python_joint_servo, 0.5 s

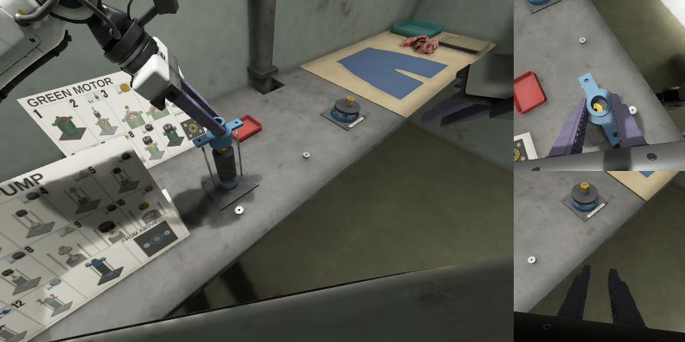R joints 75 96 -52 132 -104 88 59, 409 -446 282, 52 -23 -82, -41 -91 -1, 28. L joints 86 33 -66 96 -82 82 -18, 489 24 266, 7 -51 -86, -99 -15 1, 35. Torso joints 386. Base. Camera 144 -12 528, 60 -10 -79, -16 -99 0
right.servo_j([1.314, 1.673, -0.915, 2.298, -1.809, 1.539, 1.029])
right.gripper.move(0.028)
left.servo_j([1.495, 0.570, -1.157, 1.671, -1.423, 1.435, -0.310])
left.gripper.move(0.035)
torso.move(0.386)
base.move(0.000, 0.000, 0.000)

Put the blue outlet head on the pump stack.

right.servo_j([1.314, 1.674, -0.916, 2.298, -1.808, 1.538, 1.029])
left.servo_j([1.445, 0.567, -1.179, 1.638, -1.461, 1.392, -0.363])
left.gripper.move(0.025)
